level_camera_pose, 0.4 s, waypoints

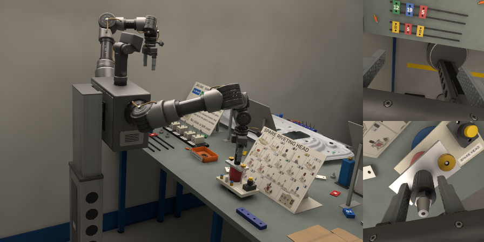R 338 796 1887, 0 100 0, 6 0 -100, 42. L -157 499 2482, 0 100 0, 47 0 -88, 110. Base. Camera 961, 2 32 95, 100 -7 0
R584699722500600500506500400042 L461625871500600500547500412110 B500500500

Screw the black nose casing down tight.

R584699722500600500526500403021
